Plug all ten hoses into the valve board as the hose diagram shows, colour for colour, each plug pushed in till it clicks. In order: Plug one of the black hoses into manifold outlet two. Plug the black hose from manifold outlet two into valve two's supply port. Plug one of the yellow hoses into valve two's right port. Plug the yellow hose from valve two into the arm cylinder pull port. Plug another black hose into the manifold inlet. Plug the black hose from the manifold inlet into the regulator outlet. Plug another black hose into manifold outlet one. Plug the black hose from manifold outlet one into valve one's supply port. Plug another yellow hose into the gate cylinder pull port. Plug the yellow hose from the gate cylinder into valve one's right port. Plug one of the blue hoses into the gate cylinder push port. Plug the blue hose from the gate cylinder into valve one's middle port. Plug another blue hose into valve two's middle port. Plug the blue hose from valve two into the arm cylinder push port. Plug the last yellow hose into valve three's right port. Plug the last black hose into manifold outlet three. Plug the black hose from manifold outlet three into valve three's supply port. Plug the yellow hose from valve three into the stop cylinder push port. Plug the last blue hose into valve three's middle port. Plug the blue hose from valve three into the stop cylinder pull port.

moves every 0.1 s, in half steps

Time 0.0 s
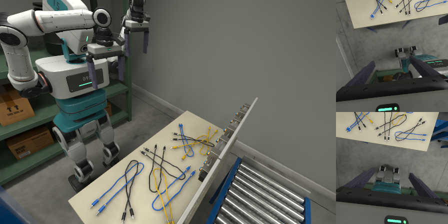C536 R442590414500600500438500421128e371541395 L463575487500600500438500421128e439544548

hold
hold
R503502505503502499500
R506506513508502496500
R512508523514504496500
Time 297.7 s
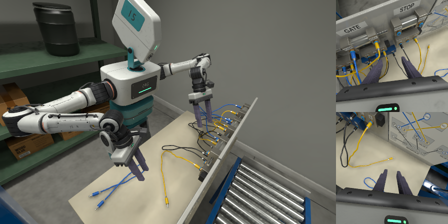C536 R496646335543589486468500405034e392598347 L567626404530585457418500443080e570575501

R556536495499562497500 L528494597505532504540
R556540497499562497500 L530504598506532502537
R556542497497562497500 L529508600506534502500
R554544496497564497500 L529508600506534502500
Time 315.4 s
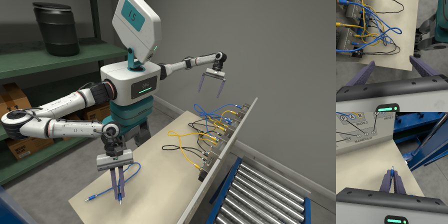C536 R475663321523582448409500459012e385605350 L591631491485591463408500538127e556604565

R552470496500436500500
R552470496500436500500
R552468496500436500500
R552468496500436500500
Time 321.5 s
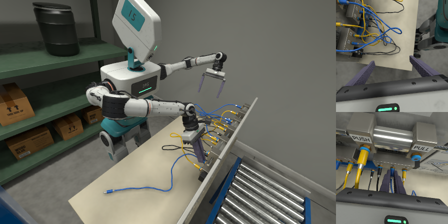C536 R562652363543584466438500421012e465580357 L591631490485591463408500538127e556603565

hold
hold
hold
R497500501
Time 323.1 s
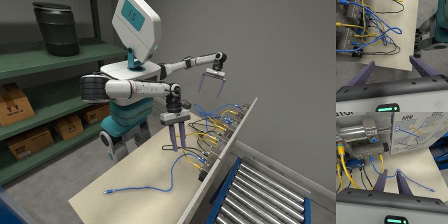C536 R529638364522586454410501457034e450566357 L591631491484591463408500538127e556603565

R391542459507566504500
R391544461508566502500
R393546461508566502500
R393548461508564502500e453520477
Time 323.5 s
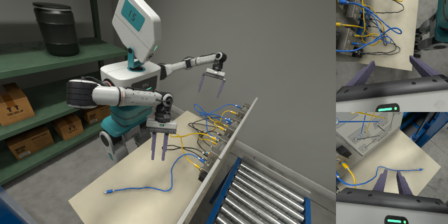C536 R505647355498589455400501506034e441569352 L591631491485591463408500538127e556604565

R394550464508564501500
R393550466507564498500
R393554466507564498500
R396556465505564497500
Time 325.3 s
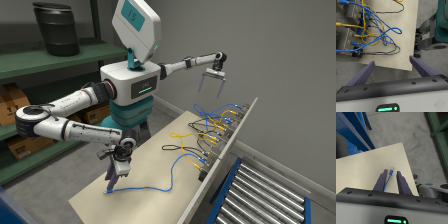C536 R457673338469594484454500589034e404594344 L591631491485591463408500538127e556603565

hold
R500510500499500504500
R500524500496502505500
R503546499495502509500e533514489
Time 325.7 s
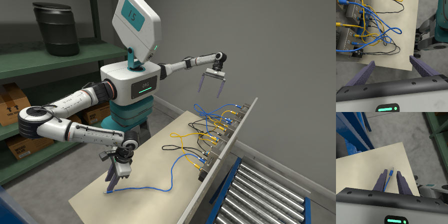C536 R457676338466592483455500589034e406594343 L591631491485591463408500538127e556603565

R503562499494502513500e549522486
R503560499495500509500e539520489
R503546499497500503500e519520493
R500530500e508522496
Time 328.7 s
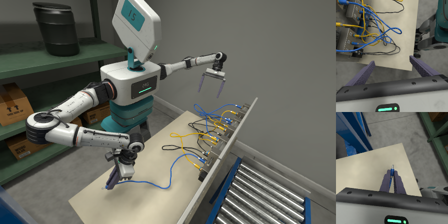C536 R457677338461590480455500589012e411598341 L591631491485591463408500538127e556603565

hold
hold
R508492502500494500500
R519484506500486500500
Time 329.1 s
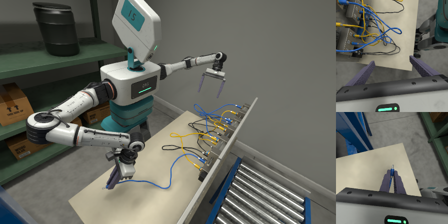C536 R458676338461590479452500588012e412597341 L591631490485591463408500538127e556603565

R542466513500470500500
R565448521500454500500
R581436528501444498500e553458504
R589432531503438499500e556450509
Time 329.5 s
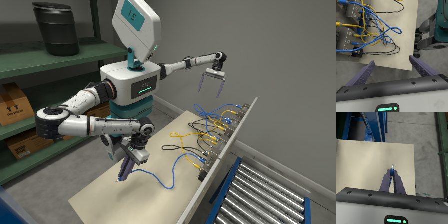C536 R473665343472590467424500565012e421591342 L591631491485591463408500538127e556604565

R591430531502436501500e553456511
R593432532500436500500e551462512
R595434530501436498500e546464515
R595436532501436498500e539468515
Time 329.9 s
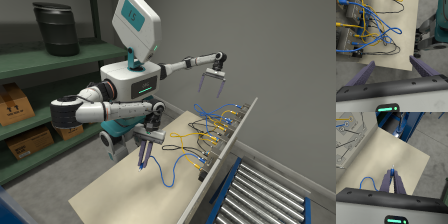C536 R494649350491590458402500521012e432582344 L591631490485591463408500538127e556603565

R592438534501436498500e534468517
R592440534500436500500
R595440532502434501500
R596442535503434499500
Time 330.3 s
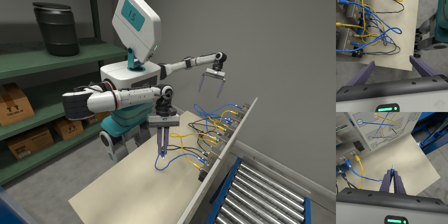C536 R515636358512591459404500472012e440576348 L591631491485591463408500538127e556603565

R593444536501436498500
R594446534501436498500
R594454528501440498500e533492515
R591466517501446498500
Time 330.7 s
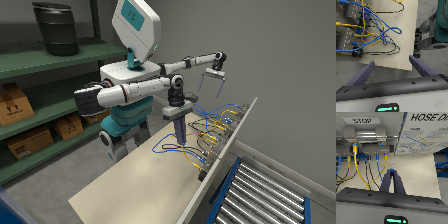C536 R535625365529591469427500432012e448574352 L591631491485591463408500538127e556603565

R585484496499462497500
R574502478498478499500
R550508474498490499500
R528508479
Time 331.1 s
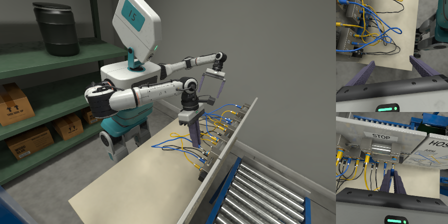C536 R549625361533591474438500421012e457576354 L591631490485591463408500538127e556604565

R516504484
R514502488
R514502488
R515502486
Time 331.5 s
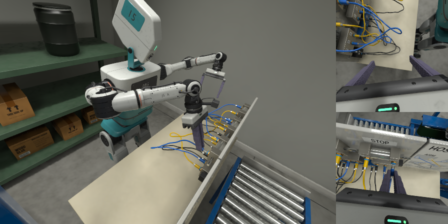C536 R552625359533590474438500421012e459577355 L591631491485591463408500538127e556604565

R515500486
R514498490
R509500490
R507500492
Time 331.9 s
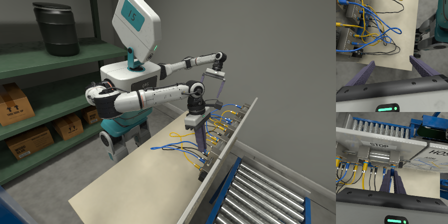C536 R554625357533591474438500421012e461578356 L591631491485591463408500538127e556604565

hold
hold
R509498490e501492504
R517498487
R519500485497500495500
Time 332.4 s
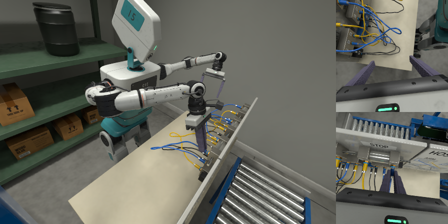C536 R555625357532591475438500421012e462577357 L590630491485591462408500538127e556603565

R520500483493500489500
R519502485493500489500
R514500488
R514498488502500501500
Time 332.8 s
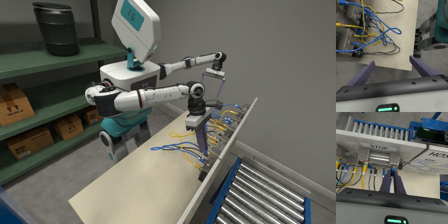C536 R556625356534590473438499421012e461577356 L590630491485591462408500538127e556603565

R514496488508500507500
R509496490
R506498496496502492500
hold
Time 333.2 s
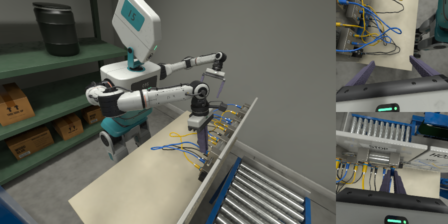C536 R556625356531592476438500421012e463578357 L591631491485591463408500538127e556603565

hold
R506498496499500497500
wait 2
R500498500
R495498503499500497516
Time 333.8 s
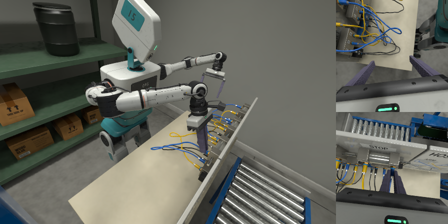C536 R556625356532591475438500421012e462578356 L591631491485591463408500538127e556603565

hold
hold
hold
hold
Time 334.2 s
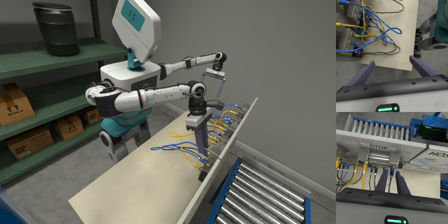C536 R555625357533591475438500421028e461577356 L591631491485591463408500538127e556603565

hold
R499498502
R496492505
R491480508
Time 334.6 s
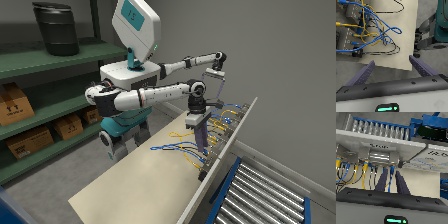C536 R554624357533591475438500421028e461577356 L591631491485591463408500538127e556603565

R477462512500498500500
R459448516500494500500
R438450512500484500500
R418466499499472502540e420494468
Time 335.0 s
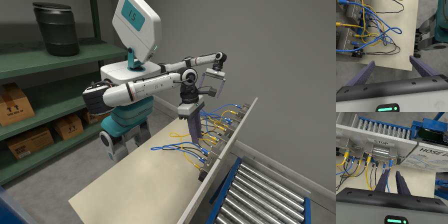C536 R544613360535591477446500416028e454574354 L591631491484591462408500538127e556603565

R405490482501460503540e396514458
R396508471502452501540
R391518465502450501540
R391522467499448502540
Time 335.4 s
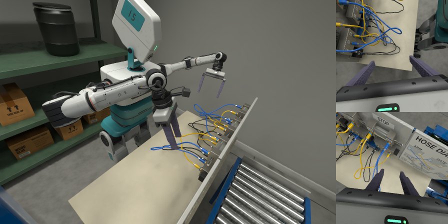C536 R521615353541591491478500402069e429581345 L591631490484591463408500538127e556604565

R391526467499446502540
R391528467501448503540
R391532465501448503531
R391534465499448502500
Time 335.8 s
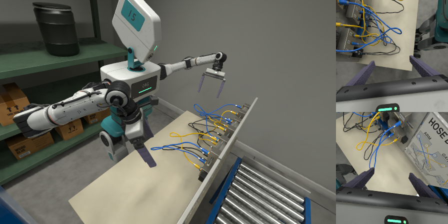C536 R497621346541591507519500402128e405593343 L591631490484591462408500538127e556604565

R391536467499450502500
R395538468501452503500
R405536470501456503500
R420532474499462502500
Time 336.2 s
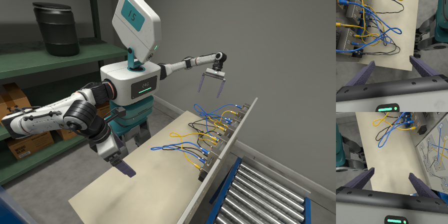C536 R475629339536591521551500414128e390602348 L591631490485591462408500538127e556604565

R446522485499474502500
R471512493499486502500
R489506496
hold
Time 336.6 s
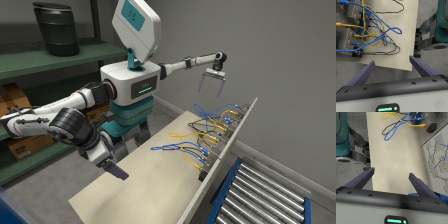C536 R469631337533591524559500419128e386603350 L591631491485591463408500538127e556604565

hold
R500500500500500500500
hold
hold
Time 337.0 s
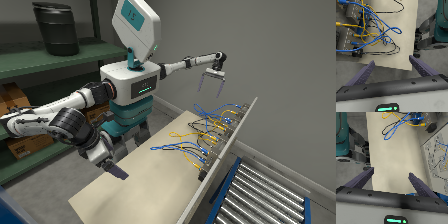C536 R469631337533591524559500420128e386603350 L591631491485591463408500538127e556604565

hold
hold
hold
hold
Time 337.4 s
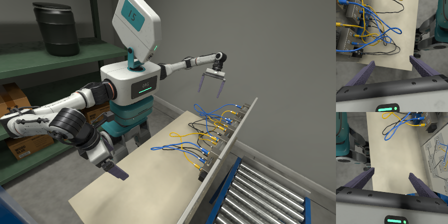C536 R469631337533591524559500419128e386603350 L591631491485591463408500538127e556604565

done
